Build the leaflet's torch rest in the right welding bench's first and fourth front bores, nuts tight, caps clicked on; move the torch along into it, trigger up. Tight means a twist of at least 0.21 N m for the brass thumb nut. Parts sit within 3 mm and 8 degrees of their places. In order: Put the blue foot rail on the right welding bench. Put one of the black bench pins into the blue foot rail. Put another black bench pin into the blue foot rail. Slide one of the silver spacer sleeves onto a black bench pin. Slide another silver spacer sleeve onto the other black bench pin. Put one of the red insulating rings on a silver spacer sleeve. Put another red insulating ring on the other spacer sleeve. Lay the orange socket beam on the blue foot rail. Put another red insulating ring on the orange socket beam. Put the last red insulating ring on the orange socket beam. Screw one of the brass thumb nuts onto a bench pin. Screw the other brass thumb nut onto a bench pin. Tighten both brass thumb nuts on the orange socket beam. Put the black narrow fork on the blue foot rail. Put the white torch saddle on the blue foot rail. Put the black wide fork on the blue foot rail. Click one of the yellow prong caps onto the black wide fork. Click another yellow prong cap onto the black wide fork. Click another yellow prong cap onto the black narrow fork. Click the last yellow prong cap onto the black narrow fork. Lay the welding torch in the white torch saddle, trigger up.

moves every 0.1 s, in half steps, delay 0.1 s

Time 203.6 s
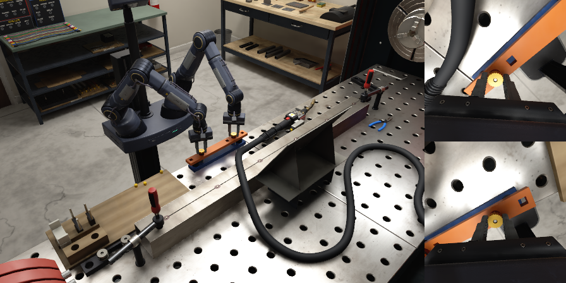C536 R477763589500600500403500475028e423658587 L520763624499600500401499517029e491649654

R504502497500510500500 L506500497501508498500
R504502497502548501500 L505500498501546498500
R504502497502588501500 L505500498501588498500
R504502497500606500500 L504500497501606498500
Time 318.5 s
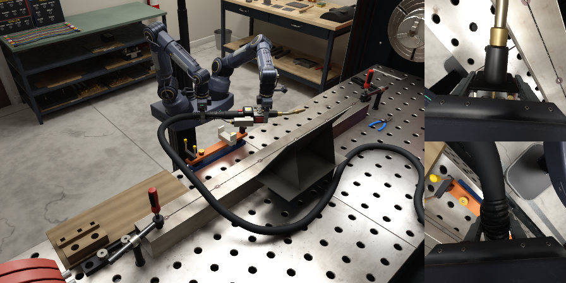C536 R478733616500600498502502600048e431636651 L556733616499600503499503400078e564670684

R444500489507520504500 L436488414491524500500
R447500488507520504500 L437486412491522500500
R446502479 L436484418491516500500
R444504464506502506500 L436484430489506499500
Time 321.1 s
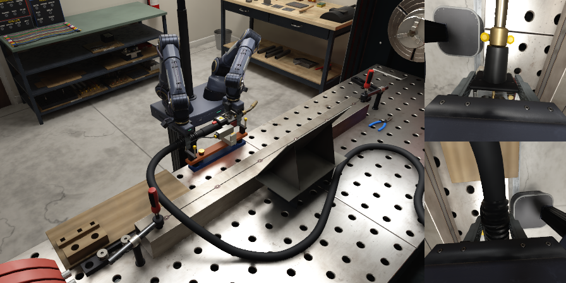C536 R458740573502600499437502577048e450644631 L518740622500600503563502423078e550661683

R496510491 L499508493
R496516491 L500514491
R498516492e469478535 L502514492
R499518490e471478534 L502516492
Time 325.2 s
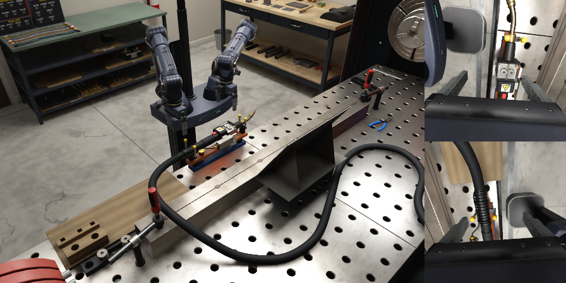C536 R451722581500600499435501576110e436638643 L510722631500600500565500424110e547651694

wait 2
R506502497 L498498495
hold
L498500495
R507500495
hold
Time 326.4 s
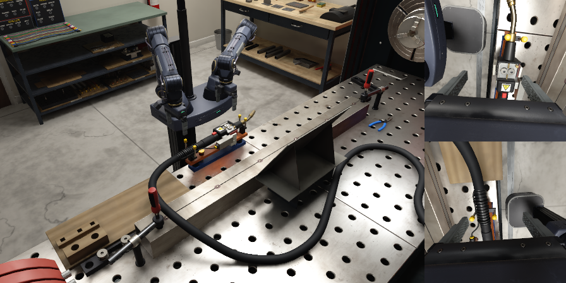C536 R451722581500600500435500576110e436638643 L510721631500600500565500424110e546651694

hold
hold
hold
hold
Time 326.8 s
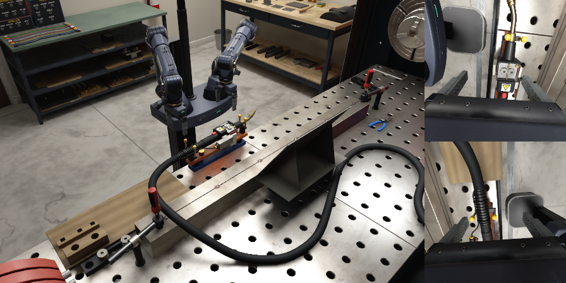C536 R451722581500600500435500576110e436638643 L510721631500600500565500424110e546651694

hold
hold
hold
hold
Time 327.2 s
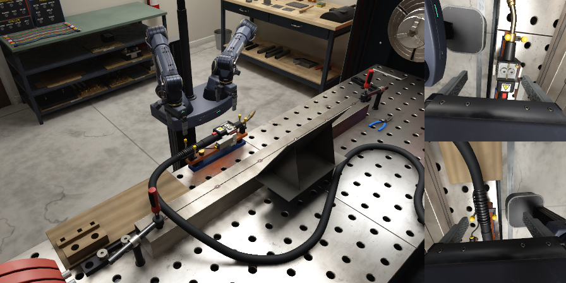C536 R451722581500600500435500576110e436638643 L510721631500600500565500424110e546651694

done
